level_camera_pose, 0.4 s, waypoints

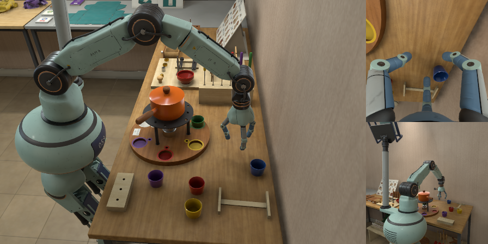R 186 791 897, 3 100 -3, 91 -4 -42, 72, tips 0 -44 147, 38 22 147, -38 22 147. Base. Camera 882, -2 62 79, 100 3 0
R547698474503600497591496458072t500500500i500500500m500500500 B500500500

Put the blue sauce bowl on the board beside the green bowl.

R562698454510599497593490465076t500498500i502501500m498501500
